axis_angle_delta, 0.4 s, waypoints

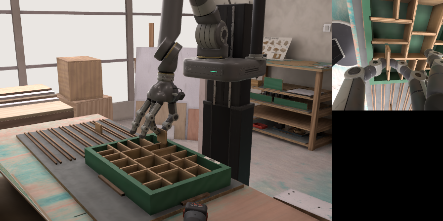R 478 86 130, 12 -3 -99, 97 -20 12, 2, tips 0 -14 175, 30 94 177, 0 12 177, -30 95 176. Base. Camera 1335 906 502, -71 -66 -25, -68 73 0

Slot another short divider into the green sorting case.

position: 0.0 0.0 -0.3; rotation: 0.91 -0.33 0.26 0.4; gripper: 0.0; thumb: 0.0 2.5 -1.3; index: 0.0 0.0 0.0; middle: 0.0 -3.8 -2.3; ring: 0.0 0.0 0.0
base: 0.0 0.0 0.0
